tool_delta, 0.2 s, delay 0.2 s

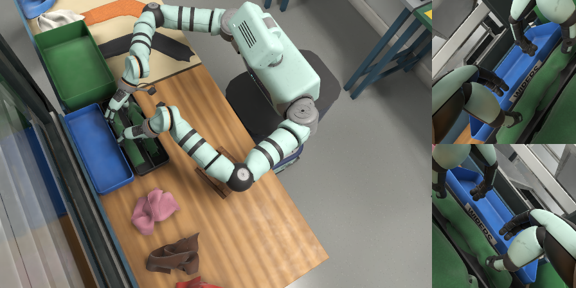R -260 1068 566, -11 98 -19, -66 -21 -72, 41, tips 13 13 105, 18 66 105, 4 66 106. L -207 1069 476, -21 98 -1, 95 21 24, 41, tips 13 -13 104, 18 -66 105, 3 -66 105. Base. Camera 1938, 8 91 40, 100 -8 0

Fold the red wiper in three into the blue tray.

R500500497500500500501t500500500i500500500m500500500 L501499496500500500501t500500500i500500500m500500500
